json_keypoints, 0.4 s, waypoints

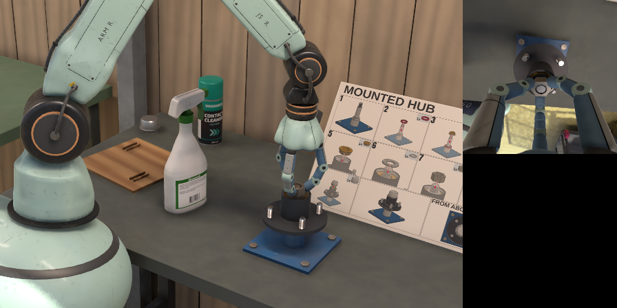R 294 -323 144, 0 0 -100, -40 -92 0, 24, tips 0 -18 146, 19 10 146, -18 11 146. Base. Camera -923 -937 856, 76 48 -43, 54 -84 2
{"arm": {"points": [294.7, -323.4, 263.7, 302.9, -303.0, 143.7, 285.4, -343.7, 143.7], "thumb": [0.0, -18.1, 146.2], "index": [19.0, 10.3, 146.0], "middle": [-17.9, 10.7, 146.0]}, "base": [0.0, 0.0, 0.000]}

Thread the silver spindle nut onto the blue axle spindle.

{"arm": {"points": [296.2, -324.6, 262.6, 309.8, -319.7, 142.6, 281.8, -328.7, 142.6], "thumb": [0.0, -3.8, 139.7], "index": [-0.6, -1.3, 135.8], "middle": [0.9, -1.3, 135.2]}}
